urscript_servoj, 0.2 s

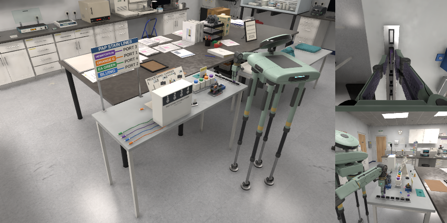R joints 48 105 -61 136 122 -98 65, 479 120 949, 0 0 -100, -49 87 1, 16. Torso joints 599. Base. Camera -1585 1237 2023, 82 -16 -55, -20 -98 -1
servoj([0.8382, 1.8243, -1.0581, 2.3822, 2.1248, -1.7122, 1.1388])
rq_move(221)
set_torso([0.599])
set_base([0.000, 0.000, 0.0000])

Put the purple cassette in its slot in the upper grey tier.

servoj([0.8414, 1.8075, -1.0855, 2.4040, 2.0942, -1.6971, 1.1428])
set_base([0.000, 0.000, 0.0001])
